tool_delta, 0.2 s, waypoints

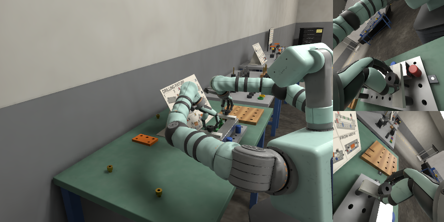R 307 469 1237, 0 100 0, 74 0 68, 30, tips 15 19 105, 21 62 105, 4 61 105. L 186 469 1032, 1 100 0, -100 1 -5, 30, tips 14 -17 105, 20 -60 105, 5 -60 105. Base. Camera 589, -1 34 94, 100 4 0

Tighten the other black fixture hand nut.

R501499500500500479503t499498500i500502500m500501500 L500501500500500479503t501501500i500497500m500498500
